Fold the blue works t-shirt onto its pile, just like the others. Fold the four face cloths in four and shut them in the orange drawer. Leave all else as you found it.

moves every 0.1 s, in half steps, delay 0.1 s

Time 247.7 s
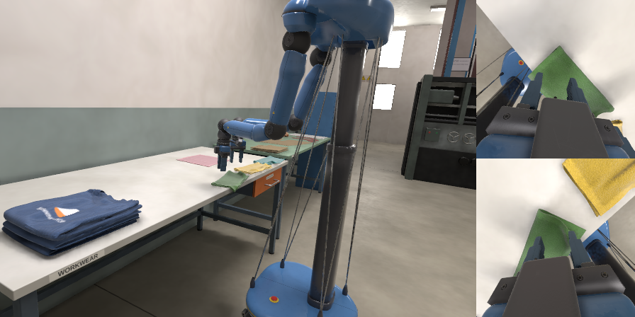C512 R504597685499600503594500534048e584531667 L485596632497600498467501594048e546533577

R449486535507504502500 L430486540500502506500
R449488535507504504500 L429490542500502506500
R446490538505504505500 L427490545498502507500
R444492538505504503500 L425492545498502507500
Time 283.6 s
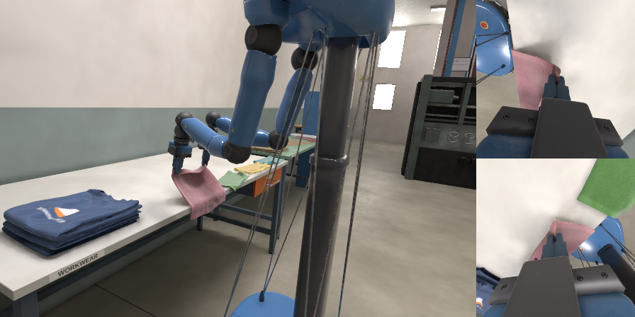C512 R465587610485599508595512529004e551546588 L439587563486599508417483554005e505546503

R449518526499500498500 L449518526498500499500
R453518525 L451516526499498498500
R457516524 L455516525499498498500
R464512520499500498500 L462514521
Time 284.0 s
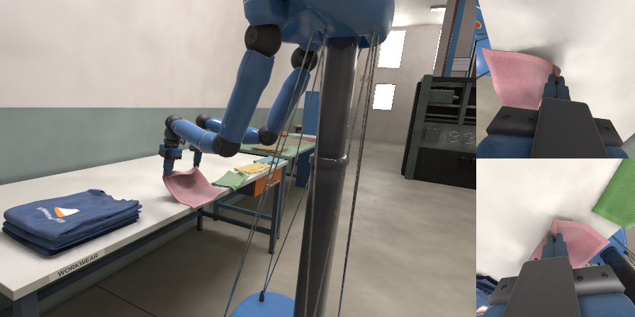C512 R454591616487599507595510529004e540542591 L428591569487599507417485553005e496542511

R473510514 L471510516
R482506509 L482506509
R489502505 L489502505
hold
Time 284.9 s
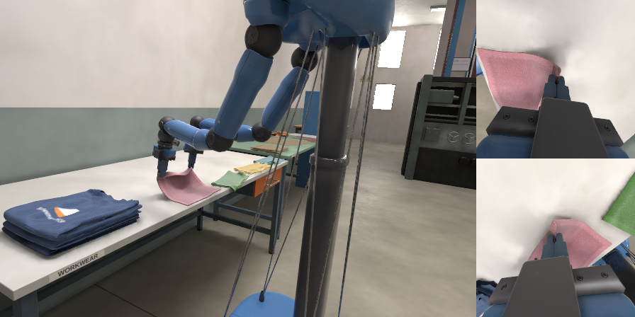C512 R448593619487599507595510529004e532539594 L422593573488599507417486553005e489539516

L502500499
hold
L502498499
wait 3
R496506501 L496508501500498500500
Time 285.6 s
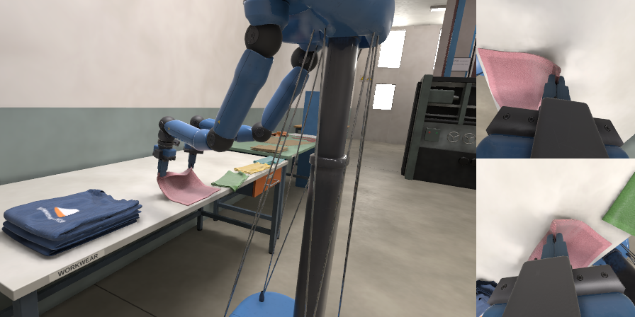C512 R448593619487599507595510529004e532539594 L422593573488599507417486553005e489539516

R493516504499500498500 L494516502500496500500
R493526504499498496500 L494526500499496498500
R496532501498498494500 L496532499498494494500
R511530493497498490500 L508530492495494491500
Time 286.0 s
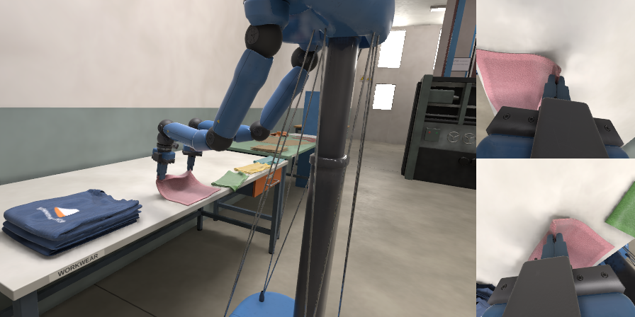C512 R447598619489599506595508530004e530538595 L421598573489599506415487551005e488538516

R527524486496500486500 L524524483494496487500
R540518481497500482500 L539518477491498484500
R545512475497498480500 L547512475491498482500
R551508474499498480500 L551508476490498480500
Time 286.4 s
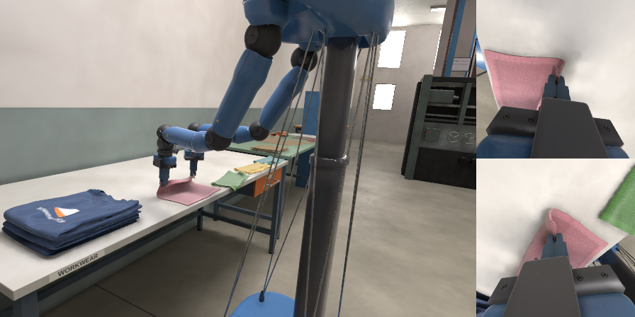C512 R453603616500600503595499531004e530537594 L427603569499600501413498549005e488538516

R555506473500498479500 L551506476488496478500
R555508473502498477500 L553506473487496477500
R553508475501498475500 L553508473487498477500
R551510476503498472500 L549512474487498477500
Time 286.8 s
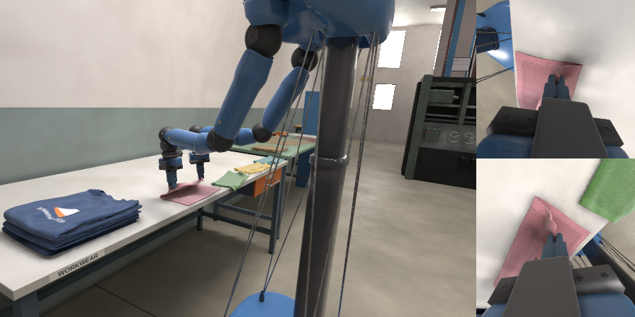C512 R464605610516599504593484532004e533539592 L439605563515599493413516546005e489539515

R548514479503498474500 L544514478487498477500
R537520484504496478500 L533518483488498480500
R526524489503496482500 L523524487492500486500
R515522494503498489500 L514522492495500491500
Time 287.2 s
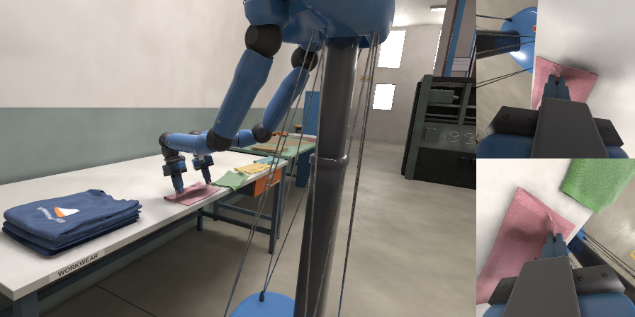C512 R474609606533594507588467533004e533539590 L447608559529594484416534543005e489538516

R509516495502498493500 L507516496496500495500
R504508499 L504508499
hold
hold
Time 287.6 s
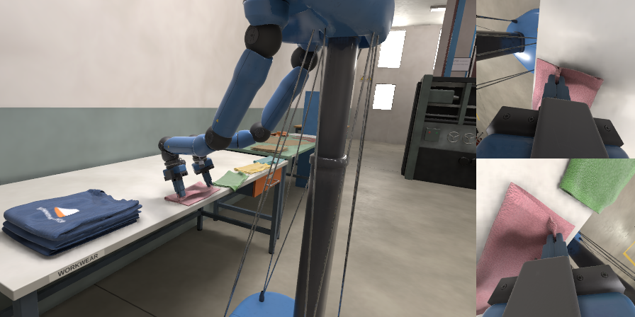C512 R475612605536593508586463534004e531538589 L449612558533593482417537543005e487538517

hold
R500500500500500500516 L500500500499500498515
hold
hold
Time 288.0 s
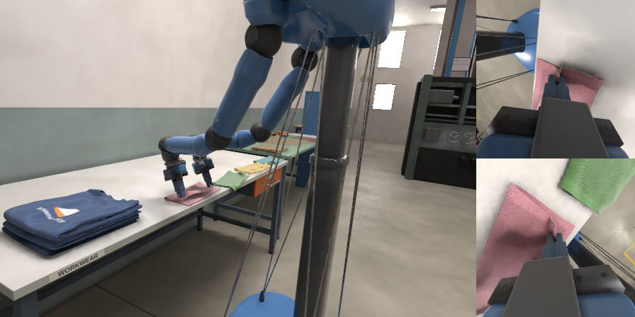C512 R475612605536593508587463534004e531538589 L449612558533593482418537543005e487538517

hold
hold
hold
R502498499500500500518 L500498500500500500518
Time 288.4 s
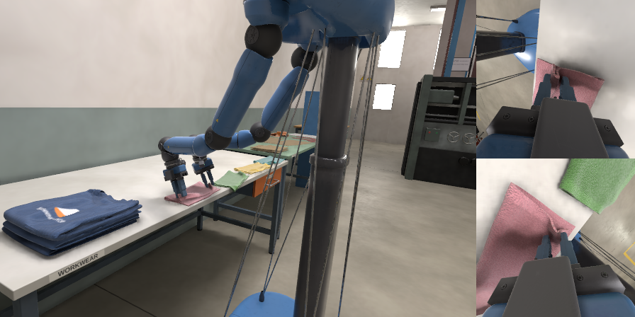C512 R475612605536593508587463534020e531538589 L449612558533593482418538543020e487537517

hold
R500500500
hold
hold
hold
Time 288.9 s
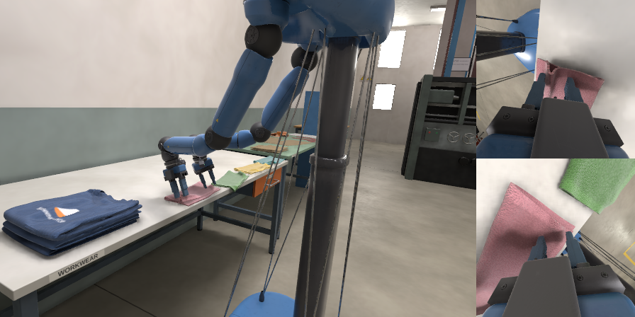C512 R475612605536593508587463534038e531538589 L449611558533593482418538543038e487537517

R500498500
R500496500 L500498500
R498492499 L498492501
R496490499 L498488501502500501500
R494484500501502502500 L496484501502502501500
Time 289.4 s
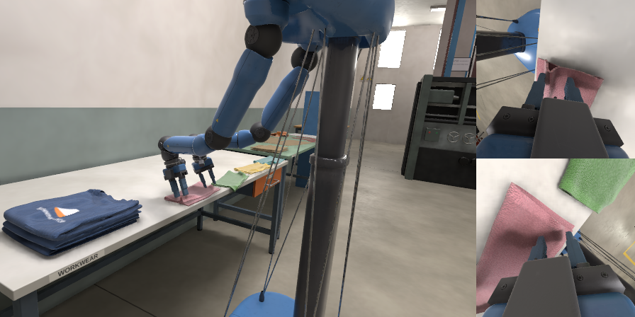C512 R475611605536593508587463534038e531538589 L448610558533593482418537543038e487537517

R494480500 L496480501502504501500
R496478499499500502500 L495476504503506503500
R496478499497500505500 L495476504505506503500
R496478501 L495478504505508503511
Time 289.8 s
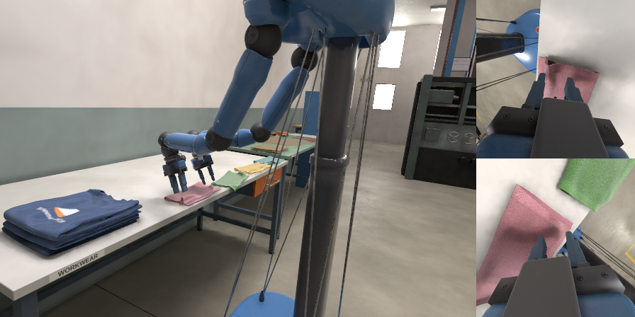C512 R473606605534594507587465534038e531539589 L447606559531594484418535546038e488538516

R499478502499502504500 L495482504505510503500
R501480502500502506500 L495484505505512503522
R505482503500504506500 L498484507507516502500
R505480505500506506500 L499484511509520504500
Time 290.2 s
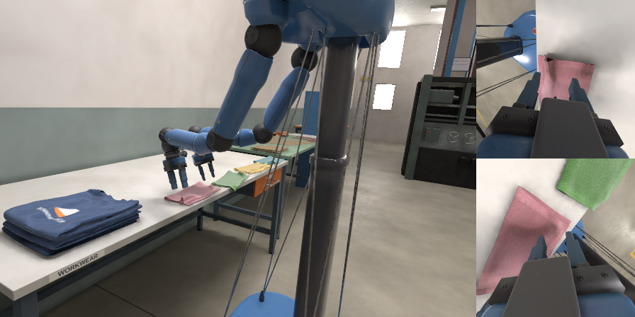C512 R473602605530595506589469533038e534540589 L446602560527595485422531554060e489539516

R507482509498508509500 L502486514509524504500
R507484511499510511500 L503486518512526505500
R510482514501512510500 L503486520512530505500
R512482513501512510500 L504488522512534505500
